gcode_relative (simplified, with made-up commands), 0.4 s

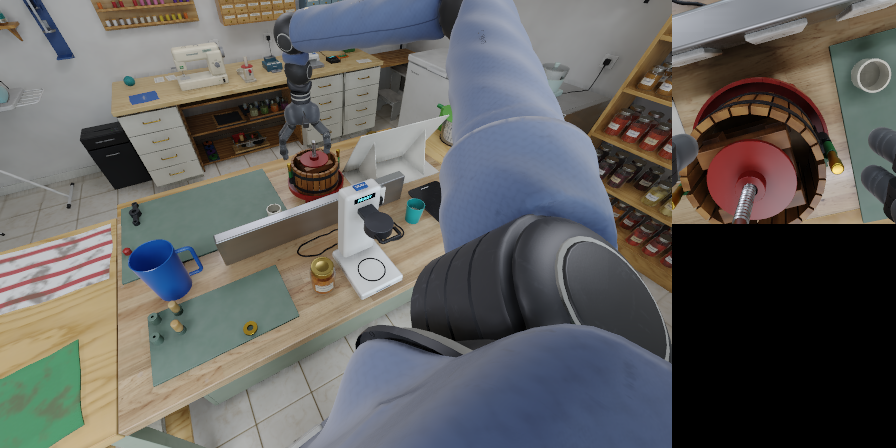R 788 -637 262, 3 -2 -100, 61 80 0, 123, tips 0 -75 177, 15 71 178, -15 70 178. Base. Head -47 46. Camera 112 -70 806, 47 -50 -72, -73 -68 0

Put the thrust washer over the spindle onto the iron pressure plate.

G91 G1 X-48.6 Y92.1 Z-37.8 A-0.2 B0.3 C12.1 S96.1
M100 (thumb) 0.0 9.4 0.0
M100 (index) 0.0 -13.8 -0.2
M100 (middle) 0.0 -15.1 -0.2
